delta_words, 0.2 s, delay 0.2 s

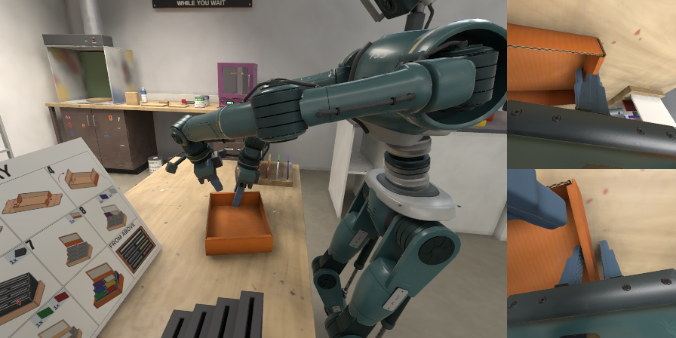R -49 382 720, -29 96 -3, -11 -1 99, 26. L -99 324 696, 31 89 34, -17 -30 94, 0. Base. Camera 399, 1 36 93, 100 -2 0

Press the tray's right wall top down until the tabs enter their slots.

R left 1 down 2 tipaway 0 open 1 L right 13 up 8 near 92 tipnear 8 cw 2 tipright 3 open 1 B500500500
